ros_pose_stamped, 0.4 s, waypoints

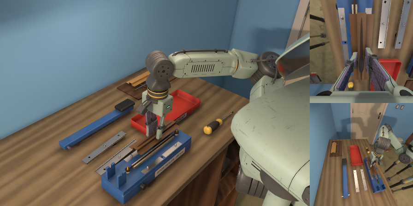R 571 100 120, 0 0 -100, 96 29 0, 19. Base. Camera -90 548 793, 68 -45 -57, -53 -85 4
pose: {position: {x: 0.5708, y: 0.1004, z: 0.1200}, orientation: {x: -0.594, y: -0.804, z: -0.001, w: 0.002}}
gripper: {position: 0.0187}
base: {forward: 0.0000, left: 0.0000, turn_left: 0.000}

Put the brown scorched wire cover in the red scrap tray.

pose: {position: {x: 0.6706, y: -0.0055, z: 0.1205}, orientation: {x: -0.598, y: -0.802, z: 0.000, w: -0.001}}
gripper: {position: 0.0170}
base: {forward: 0.0000, left: -0.0003, turn_left: 0.000}
